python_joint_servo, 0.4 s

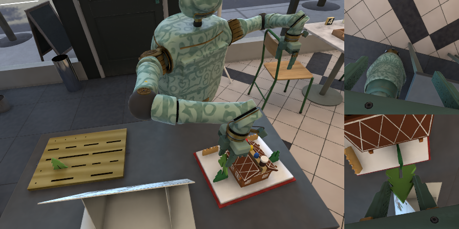R joints 111 41 -105 97 132 -112 20, 505 -243 160, -6 -15 -99, 94 -33 -1, 39. L joints 137 103 -112 132 147 -137 145, 298 433 200, 0 0 -100, 88 -48 0, 110. Torso joints 296. Base. Camera 736 -600 763, -61 40 -69, 60 80 -7
right.servo_j([1.932, 0.717, -1.826, 1.688, 2.303, -1.946, 0.344])
right.gripper.move(0.039)
left.servo_j([2.396, 1.793, -1.949, 2.304, 2.561, -2.390, 2.524])
left.gripper.move(0.110)
torso.move(0.296)
base.move(0.000, 0.000, 0.000)

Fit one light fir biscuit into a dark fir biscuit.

right.servo_j([1.913, 0.720, -1.824, 1.694, 2.268, -1.924, 0.348])
right.gripper.move(0.037)
base.move(0.000, 0.000, 0.001)
